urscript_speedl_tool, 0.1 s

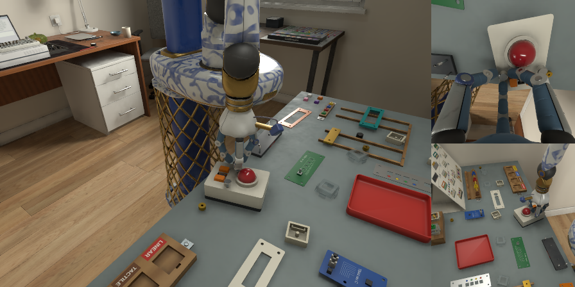R 45 408 532, -1 100 1, -86 0 -52, 21, tips 0 -19 146, 16 9 146, -16 9 146. Base. Camera 480, -1 56 83, 100 2 0

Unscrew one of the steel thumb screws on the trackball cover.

speedl(in_tool([0.001, 0.000, 0.011, -0.04, 0.03, 2.26]), a=5)
rq_move(215)
set_thumb([0.000, 0.000, 0.000])
set_index([0.000, 0.000, 0.000])
set_middle([0.000, 0.000, 0.000])
set_base([0.000, 0.000, 0.00])
